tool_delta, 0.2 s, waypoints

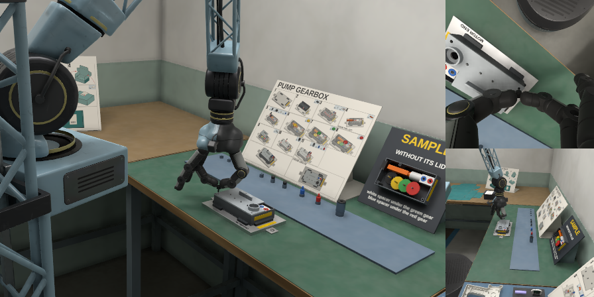R 16 514 1225, 0 100 1, -96 0 28, 4, tips 0 -16 158, 30 98 175, 0 11 160, -30 98 175. Camera 579, 2 32 95, 100 -5 0

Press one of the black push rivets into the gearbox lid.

R498501504503500500496t500507496i500501500m500490494r500501500
